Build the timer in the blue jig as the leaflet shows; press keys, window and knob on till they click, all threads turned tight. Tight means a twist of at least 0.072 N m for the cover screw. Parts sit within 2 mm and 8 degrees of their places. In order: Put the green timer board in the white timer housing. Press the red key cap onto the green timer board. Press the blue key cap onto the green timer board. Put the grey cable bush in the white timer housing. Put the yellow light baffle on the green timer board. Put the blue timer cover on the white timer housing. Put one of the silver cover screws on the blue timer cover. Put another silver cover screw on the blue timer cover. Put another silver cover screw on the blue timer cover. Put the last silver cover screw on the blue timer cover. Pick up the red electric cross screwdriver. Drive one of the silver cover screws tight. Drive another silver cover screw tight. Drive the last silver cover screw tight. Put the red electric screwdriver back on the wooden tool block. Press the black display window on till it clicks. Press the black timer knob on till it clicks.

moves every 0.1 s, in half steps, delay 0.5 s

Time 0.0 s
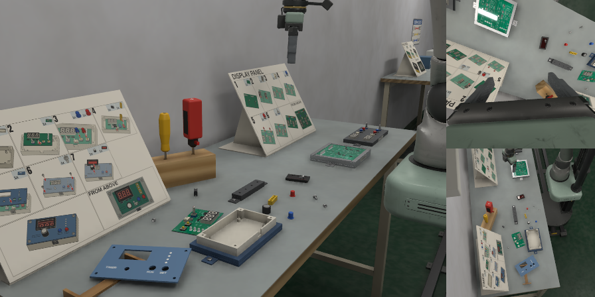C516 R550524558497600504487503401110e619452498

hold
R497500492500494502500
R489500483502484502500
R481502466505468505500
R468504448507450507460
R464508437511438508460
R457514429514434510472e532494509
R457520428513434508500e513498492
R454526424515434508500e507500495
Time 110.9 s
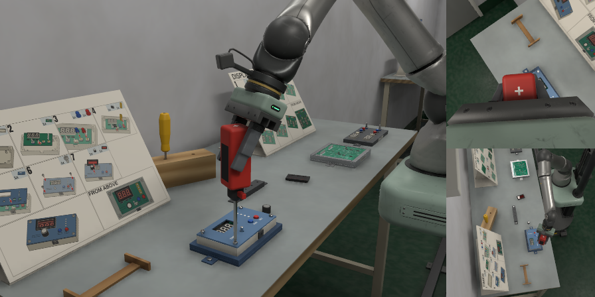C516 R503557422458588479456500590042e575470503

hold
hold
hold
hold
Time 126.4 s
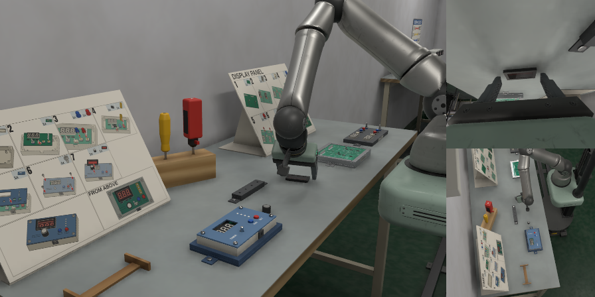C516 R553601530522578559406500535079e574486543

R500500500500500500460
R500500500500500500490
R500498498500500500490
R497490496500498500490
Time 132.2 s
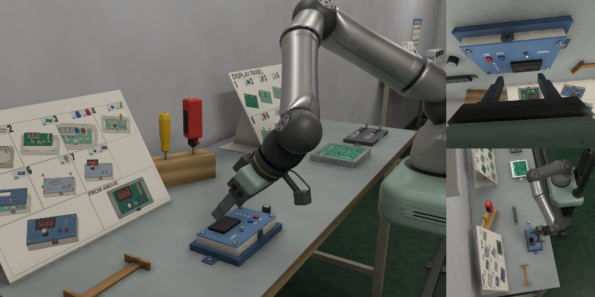C516 R503587447447578535445499417067e554494501

R543510548e520484527
R527508530
R512506514
hold
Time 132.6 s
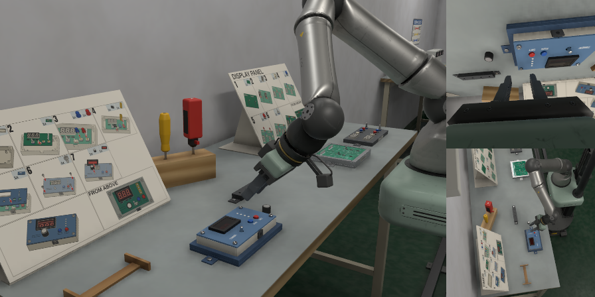C516 R517586463447577535445500417037e561486513

hold
hold
hold
R498510502
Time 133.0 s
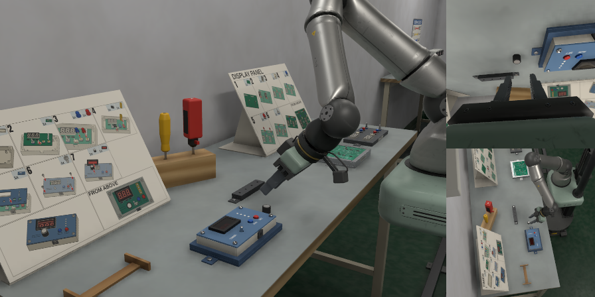C516 R527588474446576536444500417037e565482519

R494520503
R491532505
R491542507
R491540505
R493530505
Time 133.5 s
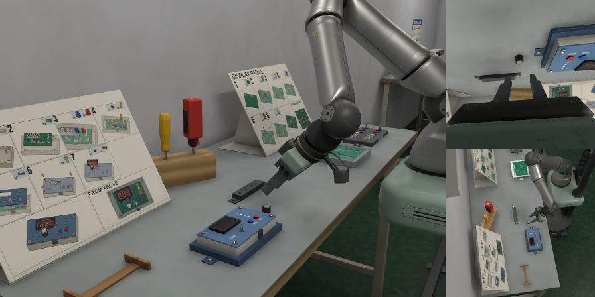C516 R527588475447576536444500417037e566482519

R497520505e487520506
R498510502
R498504500
hold
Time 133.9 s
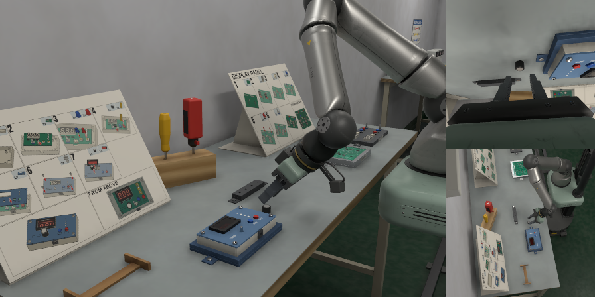C516 R525595476447576536444500417037e561487519

hold
R502500500500500500463
hold
hold
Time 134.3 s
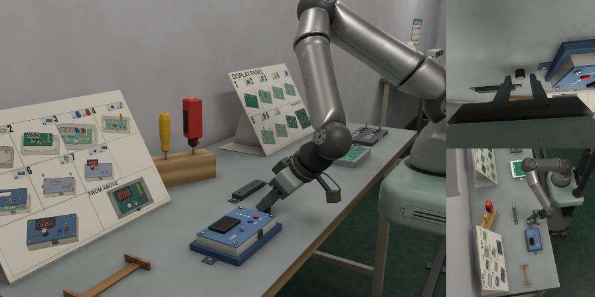C516 R524600477447576536444500417037e558491519

hold
hold
R498494498
R497484494500498500500
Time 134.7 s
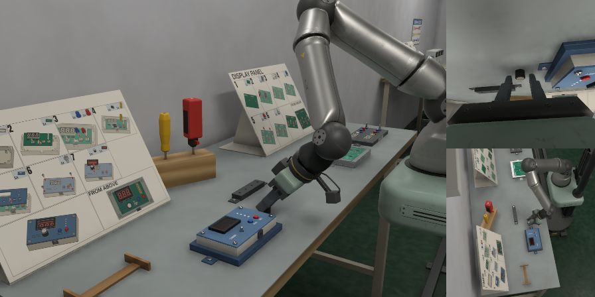C516 R524600477446576536444500417019e558491519

R493472481500496500500
R485464464500494500500
R475460443500490500500
R471460429500486500500e500492474
R468462420500484500500e494500471
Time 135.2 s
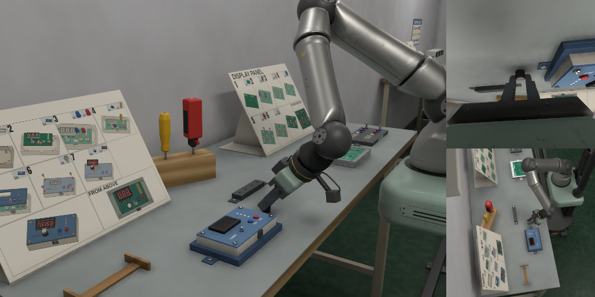C516 R524599476446576536444500417019e559491519

R465470416500484500500e489506463
R463480414500484502500e484512458
R463488416498484502500e482518458
R471500427498486500500e480522462
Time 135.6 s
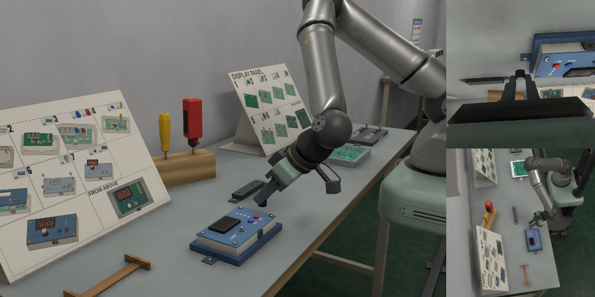C516 R520591467444576533450500414019e561486516

R477512443500488500500e481524468
R485516466500492500500
R494512485
R499506496
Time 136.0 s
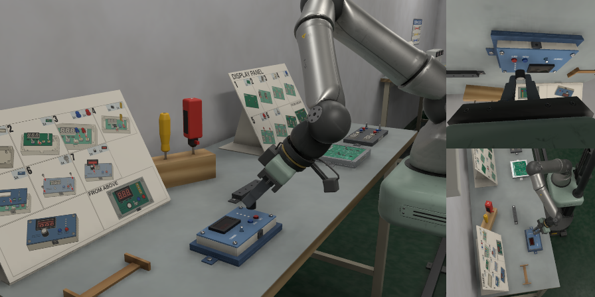C516 R512585448441576526461500408019e558488507

R500504498
hold
hold
hold
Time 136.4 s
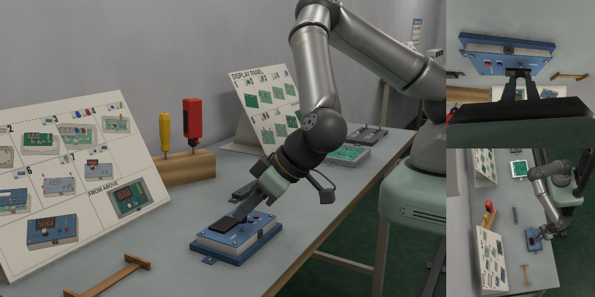C516 R508587437439576521467500406019e554493500

R500502502498500500500
R500506502
R498508500
R500512498
R500514500
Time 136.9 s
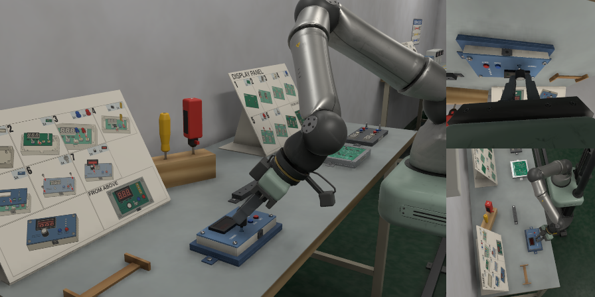C516 R508588437439576521467500405019e554494500

R500514500
R498514500
R498514500
R496520501
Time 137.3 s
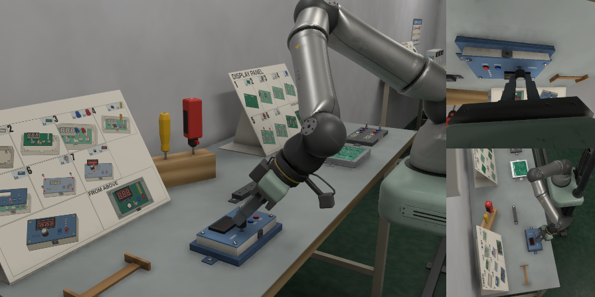C516 R508590437439577520467499405019e554494500

hold
hold
hold
R498508500
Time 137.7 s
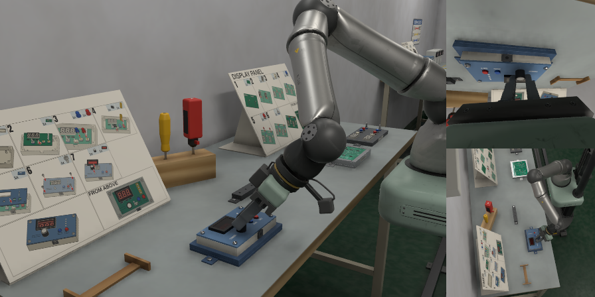C516 R508592437439576521467499406019e553495499

R500502500500500498510
R500500500500500498508
R500498500
R500492500e499500508
R500484500
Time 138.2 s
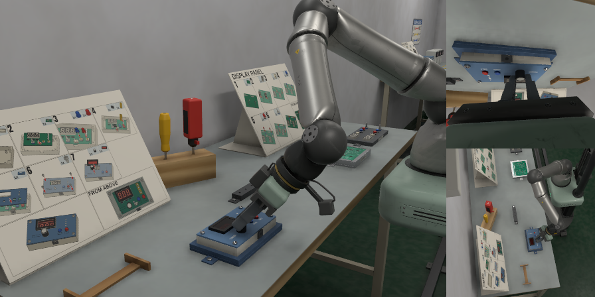C516 R508592437438576521467499406019e553496498

R502470498
R506456497500500500540
R511440492500500500540
R519432489500500500540e527462506
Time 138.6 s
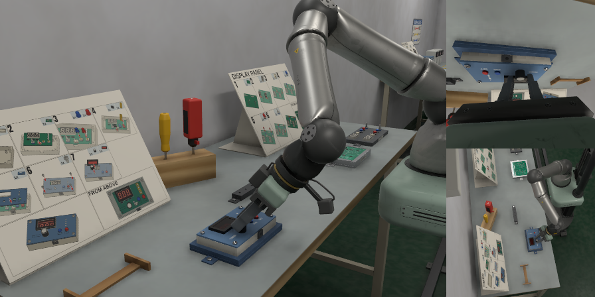C516 R508592437439577521467499406027e553495499

R522432487500500500527e527466504
R520438487e524468500
R514454488
R509472493
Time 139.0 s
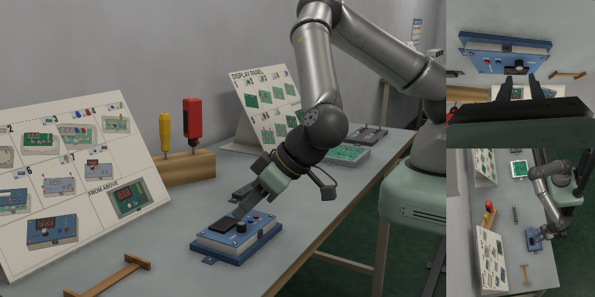C516 R509584437439577521467499406048e555492500

R504488497
R502496500
hold
hold
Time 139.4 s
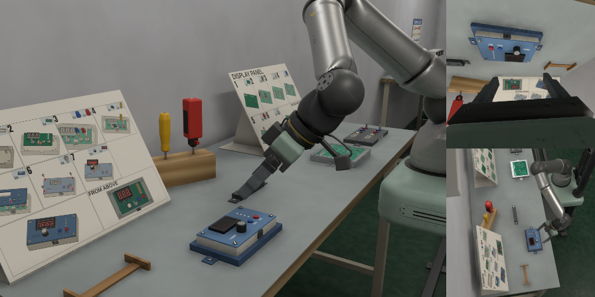C516 R513569434439577520467499405090e561484501

hold
hold
hold
hold
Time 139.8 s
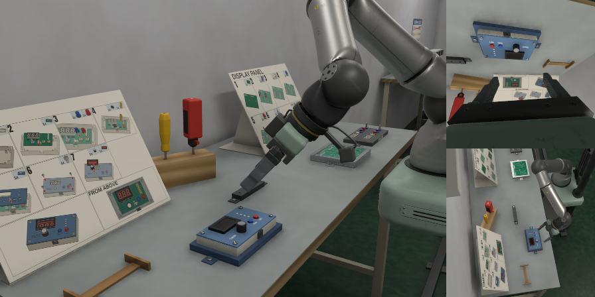C516 R514567433439577520467499406090e563481501

hold
hold
hold
hold
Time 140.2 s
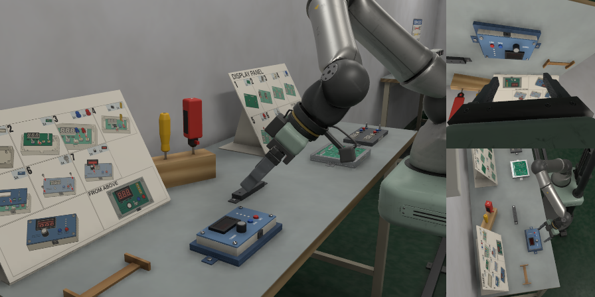C516 R514567433439577521467499406090e563481501

hold
hold
hold
hold
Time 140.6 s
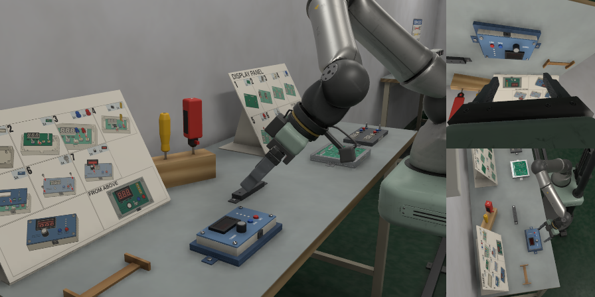C516 R514567433439577521467499406090e563481501

done
